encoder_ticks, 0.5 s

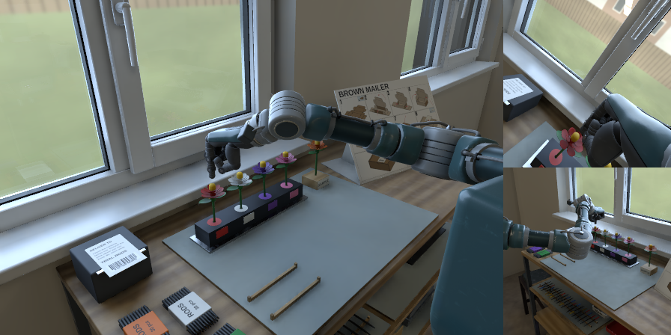R joints 75 18 -68 90 44 -58 42, 642 136 980, 24 25 -94, 81 48 33, 0, tips 21 44 80, 18 48 124, 6 43 74, -10 40 67, -22 39 60. Torso joints 619. Base. Camera -43 375 1329, 82 -40 -42, -45 -89 -3
2903,2251,1272,3074,2551,1383,2527,0,21,44,80,18,48,124,6,43,74,-10,40,67,-22,39,60,619,0,0,2048

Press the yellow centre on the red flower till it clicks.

2884,2250,1266,3072,2533,1396,2531,0,21,44,80,18,47,124,6,43,75,-10,40,67,-22,39,60,619,0,0,2048
